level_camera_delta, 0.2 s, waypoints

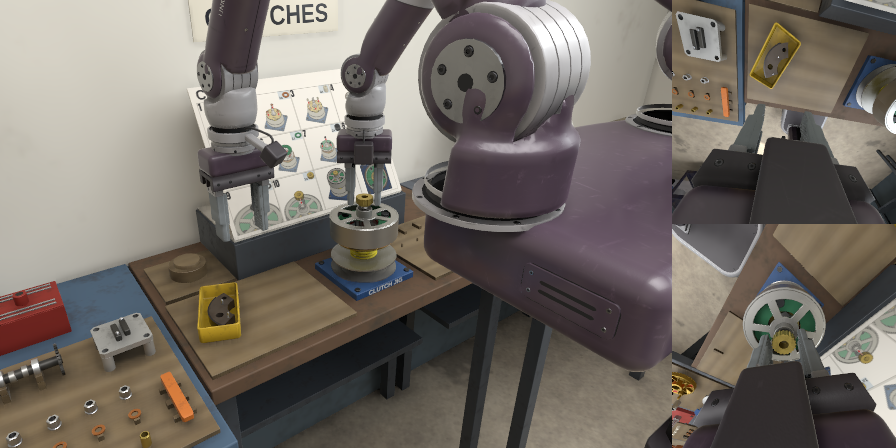R 49 367 851, 1 100 -1, -100 1 9, 38. L -145 337 676, 0 100 -1, 82 1 58, 52. Base. Camera 532, 0 44 90, 100 1 0

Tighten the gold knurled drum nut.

R501500500499449501499 L500500500500501500500 B500500501
